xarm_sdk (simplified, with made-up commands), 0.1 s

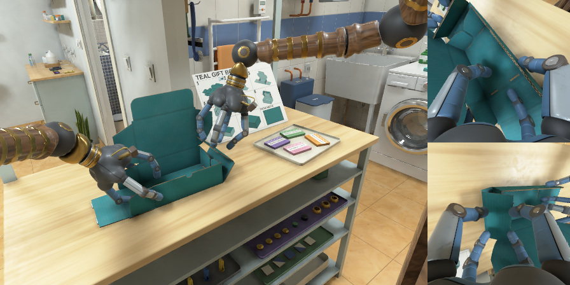R 612 -133 979, 2 40 -92, 74 61 28, 69, tips 0 -44 179, 44 0 179, 0 44 179, -44 0 179. L 620 116 907, -2 -69 -73, -100 4 0, 144, tips 0 70 179, 35 0 179, 1 -94 182, -43 0 177. Base. Camera -68 329 1377, 75 -49 -44, -57 -82 -4
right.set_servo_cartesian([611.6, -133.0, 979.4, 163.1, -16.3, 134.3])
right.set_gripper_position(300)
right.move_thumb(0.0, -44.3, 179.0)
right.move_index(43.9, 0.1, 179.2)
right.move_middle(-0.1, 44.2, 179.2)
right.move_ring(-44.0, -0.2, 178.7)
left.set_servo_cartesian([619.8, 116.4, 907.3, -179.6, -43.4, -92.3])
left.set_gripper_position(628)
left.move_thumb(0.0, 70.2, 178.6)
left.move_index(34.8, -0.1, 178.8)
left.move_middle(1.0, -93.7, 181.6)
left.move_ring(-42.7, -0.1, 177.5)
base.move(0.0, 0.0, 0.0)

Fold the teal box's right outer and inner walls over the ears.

right.set_servo_cartesian([612.4, -142.2, 977.7, 162.6, -16.9, 134.5])
right.set_gripper_position(301)
right.move_thumb(0.0, -44.1, 179.0)
right.move_index(43.9, -0.1, 179.5)
right.move_middle(0.0, 44.4, 179.2)
right.move_ring(-43.8, -0.2, 179.1)
left.set_servo_cartesian([619.8, 116.6, 903.5, -180.0, -44.2, -91.8])
left.set_gripper_position(563)
left.move_thumb(0.0, 63.9, 177.7)
left.move_index(35.0, -0.1, 179.1)
left.move_middle(0.4, -87.7, 182.7)
left.move_ring(-53.9, 1.2, 179.6)
base.move(0.1, 0.1, 0.0)
